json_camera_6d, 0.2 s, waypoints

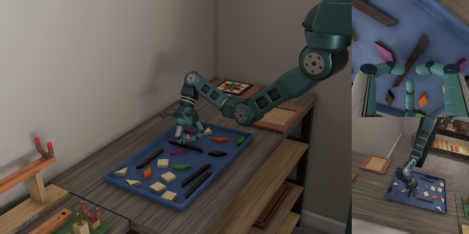R 44 96 1552, 5 90 43, 57 -38 73, 28, tips 0 -22 136, 19 11 137, -19 11 137. Base. Camera 791, -5 -90 -43
{"arm": {"position": [0.044, 0.096, 1.552], "rotation": [-0.821, -0.212, 0.530, 0.568, -0.380, 0.730], "gripper": 0.028, "thumb": [0.000, -0.022, 0.136], "index": [0.019, 0.011, 0.137], "middle": [-0.019, 0.011, 0.137]}, "base": [0.000, 0.000, 0.000]}

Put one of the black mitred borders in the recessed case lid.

{"arm": {"position": [0.044, 0.108, 1.556], "rotation": [-0.821, -0.212, 0.530, 0.569, -0.380, 0.729], "gripper": 0.028, "thumb": [0.000, -0.022, 0.137], "index": [0.019, 0.011, 0.136], "middle": [-0.019, 0.011, 0.137]}, "base": [0.000, 0.000, 0.000]}
